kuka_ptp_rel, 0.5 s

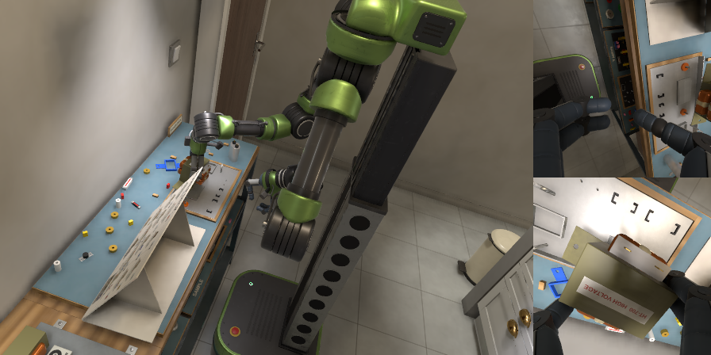R joints -40 11 87 -40 -101 -83, 470 18 135, 4 4 -100, -48 88 1, 82, tips 0 -53 144, 12 46 148, -12 46 147. L joints -94 -44 125 -61 -79 -93, 218 101 142, 34 0 -94, 90 -27 33, 25, tips 0 22 129, 12 -21 130, -12 -21 130. Torso joints 832. Base. Camera 135 1051 1021, 6 -78 -62, -95 -23 21

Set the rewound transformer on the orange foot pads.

R: PTP_REL {A1 -0.51, A2 0.05, A3 -3.17, A4 0.34, A5 2.99, A6 -0.68}
R: GRIP(67.3)
L: PTP_REL {A1 -0.06, A2 0.02, A3 -0.01, A4 0.00, A5 -0.06, A6 0.01}
L: GRIP(25.3)
